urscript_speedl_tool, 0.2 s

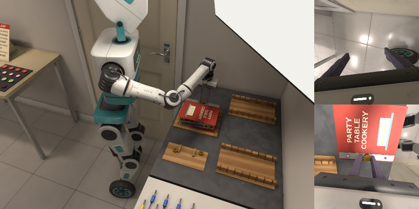R 266 941 1084, 0 100 0, -90 0 43, 31. L -415 1467 1481, -34 94 3, 94 34 -5, 128. Base. Camera 1860, -1 67 75, 100 2 0

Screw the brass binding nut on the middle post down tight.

speedl(in_tool([0.000, 0.000, 0.000, 0.00, 0.00, 0.00]), a=5) # right
rq_move(194) # right
speedl(in_tool([0.000, 0.000, 0.000, 0.00, 0.00, 0.00]), a=5) # left
rq_move(0) # left
set_base([0.000, 0.000, 0.00])
